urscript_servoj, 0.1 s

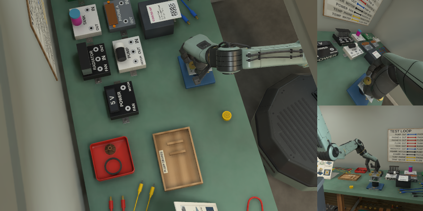R joints 24 19 77 -34 -82 68, 566 -330 140, 0 -1 -100, -2 -100 1, 32, tips 19 30 149, 31 81 150, 8 82 149, -14 49 79. Torso joints 826. Base. Camera 1047 186 1591, -20 -29 -94, -84 54 1
servoj([0.4137, 0.3319, 1.3510, -0.6010, -1.4272, 1.1869])
rq_move(185)
set_thumb([0.019, 0.030, 0.149])
set_index([0.031, 0.081, 0.150])
set_middle([0.008, 0.082, 0.149])
set_ring([-0.014, 0.049, 0.079])
set_torso([0.826])
set_base([0.000, 0.000, 0.0000])

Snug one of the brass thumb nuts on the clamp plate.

servoj([0.4507, 0.2777, 1.4356, -0.5247, -1.3222, 0.9570])
rq_move(184)
set_middle([0.008, 0.081, 0.149])
set_base([0.000, 0.000, 0.0003])
